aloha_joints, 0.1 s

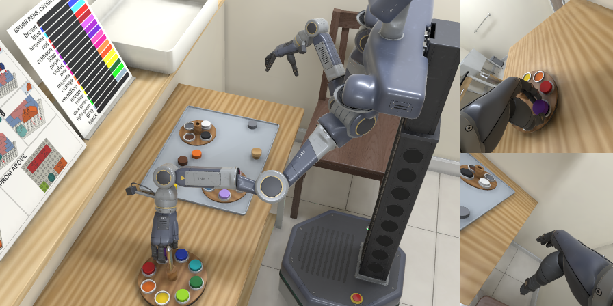R joints 6 13 33 119 16 -100 -33, 402 -341 118, 0 0 -100, 100 0 0, 96, tips 15 -12 123, 21 106 124, 4 106 125, -13 107 122, -28 104 102. L joints 44 62 -57 40 11 -89 95, 538 564 50, 0 0 -100, 26 -97 0, 28, tips 15 -24 124, 24 -67 126, 6 -68 125, -10 -42 57, -22 -41 52. Torso joints 556. Base. Camera 63 1384 1357, 22 -68 -70, -95 -31 0
[0.774, 1.073, -1.000, 0.693, 0.190, -1.549, 1.654, 0.29, 0.015, -0.024, 0.124, 0.024, -0.067, 0.126, 0.006, -0.068, 0.125, -0.010, -0.042, 0.057, -0.022, -0.041, 0.052, 0.099, 0.219, 0.576, 2.080, 0.284, -1.742, -0.570, 1.00, 0.015, -0.012, 0.123, 0.021, 0.106, 0.124, 0.004, 0.106, 0.125, -0.013, 0.107, 0.122, -0.028, 0.104, 0.102, 0.556, 0.000, 0.000, 0.000]

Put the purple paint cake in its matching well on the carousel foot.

[0.778, 1.064, -1.001, 0.693, 0.185, -1.540, 1.658, 0.14, 0.017, -0.032, 0.123, 0.023, -0.063, 0.125, 0.006, -0.064, 0.124, -0.010, -0.043, 0.057, -0.022, -0.041, 0.053, 0.099, 0.219, 0.576, 2.080, 0.285, -1.742, -0.570, 1.00, 0.015, -0.012, 0.123, 0.021, 0.106, 0.124, 0.004, 0.106, 0.125, -0.013, 0.107, 0.122, -0.028, 0.104, 0.102, 0.556, 0.000, 0.000, 0.000]
